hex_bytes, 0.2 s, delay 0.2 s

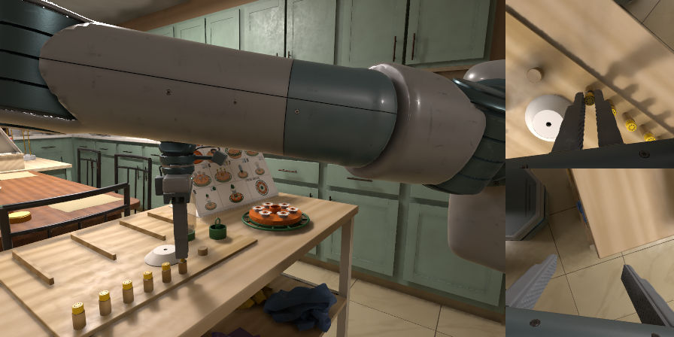R 423 146 1096, -20 97 -11, -46 0 89, 97. L -149 275 602, 0 100 0, 15 0 -99, 15. Base. Camera 1154, 0 17 99, 100 0 0

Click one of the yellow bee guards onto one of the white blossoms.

8008008008008008003EA8CE71271F800800800EDB800800800
